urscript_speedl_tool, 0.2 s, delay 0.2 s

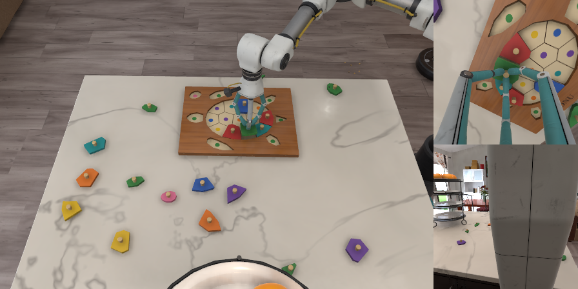R 103 959 800, 1 99 -11, 5 11 99, 9, tips 0 -9 199, 9 6 199, -10 7 199. Base. Camera 1013, 0 80 60, 100 0 0

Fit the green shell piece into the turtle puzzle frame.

speedl(in_tool([-0.003, -0.005, -0.002, 0.00, 0.00, 0.00]), a=5)
rq_move(255)
set_thumb([0.000, 0.000, 0.000])
set_index([0.000, 0.000, 0.000])
set_middle([0.000, 0.000, 0.000])
set_base([0.000, 0.000, 0.00])
